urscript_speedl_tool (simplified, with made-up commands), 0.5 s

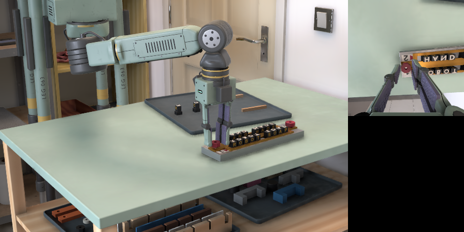R 90 483 1319, 0 100 0, 87 0 49, 28. Base. Camera 534, -1 31 95, 100 2 0

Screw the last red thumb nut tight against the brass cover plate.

speedl(in_tool([0.000, 0.000, 0.004, 0.00, 0.00, -0.21]), a=5)
rq_move(229)
set_base([0.000, 0.000, 0.000])
